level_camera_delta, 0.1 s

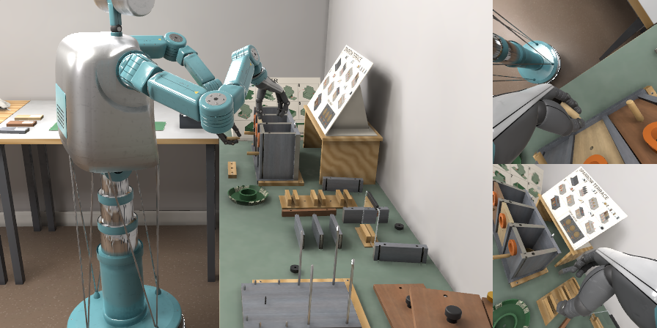R 88 483 1717, 0 100 0, 88 0 47, 60, tips 15 9 124, 24 84 126, 7 84 125. L -24 668 2047, 80 57 18, 55 -82 12, 11, tips 17 -43 124, 24 -69 125, 6 -69 125. Base. Camera 788, 1 36 93, 100 -2 0

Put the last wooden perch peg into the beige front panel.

R500501500500500500499t500500500 L497495505496486512501t500501500i500500500m500500499 B500500500
